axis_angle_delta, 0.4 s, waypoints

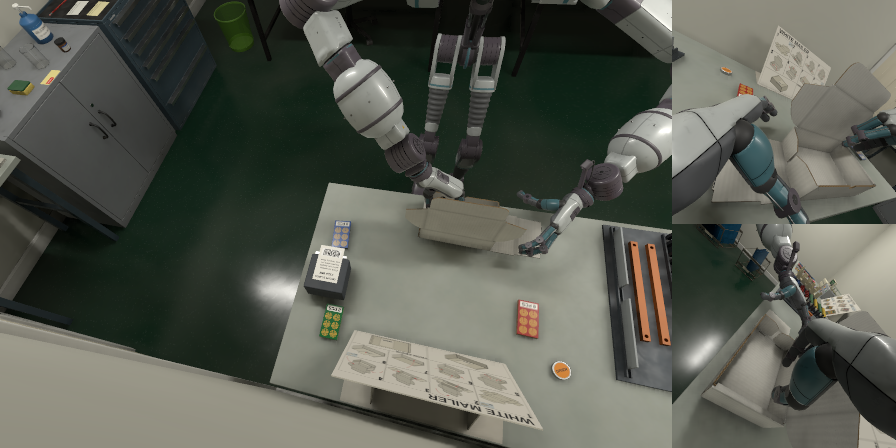R 700 -25 113, 20 6 -98, 3 100 7, 24, tips 21 27 153, 23 89 155, 9 54 89. L 676 202 72, 3 -90 -44, -100 -4 0, 119, tips 21 37 138, 30 -152 137, 6 -153 139. Base. Camera 1284 -102 1094, -43 -21 -88, -24 96 -12

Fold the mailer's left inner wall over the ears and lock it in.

right position: 0.3 1.9 -7.1; rotation: -0.93 -0.36 0.01 4.4; gripper: 2.6; thumb: 0.0 -0.1 0.0; index: 0.0 0.1 0.0; middle: 0.0 0.0 0.4
left position: -0.9 3.1 3.2; rotation: -0.70 0.62 -0.35 0.2; thumb: 0.0 0.0 0.0; index: 0.0 0.0 0.1; middle: 0.0 0.1 0.0
base: 0.0 0.0 0.0
